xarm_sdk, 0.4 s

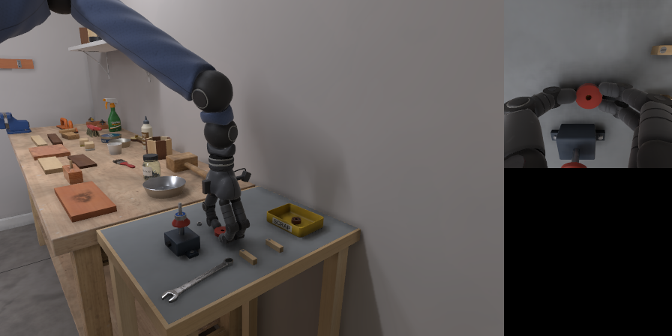R 609 -611 8, 0 0 -100, -61 -79 0, 32, tips 0 -29 158, 15 25 159, -15 27 160. Base. Camera -61 -886 405, 92 27 -29, 29 -96 1
arm.set_servo_cartesian([609.4, -610.9, 7.8, -180.0, 0.1, -37.8])
arm.set_gripper_position(181)
arm.move_thumb(0.0, -28.7, 157.8)
arm.move_index(15.2, 25.4, 159.3)
arm.move_middle(-15.2, 27.1, 159.9)
base.move(0.0, 0.0, 0.0)

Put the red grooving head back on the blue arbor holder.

arm.set_servo_cartesian([609.5, -611.5, 12.2, -180.0, 0.1, -37.8])
arm.set_gripper_position(98)
arm.move_thumb(0.0, -24.9, 157.2)
arm.move_index(15.2, 22.2, 158.4)
arm.move_middle(-15.2, 22.4, 158.4)
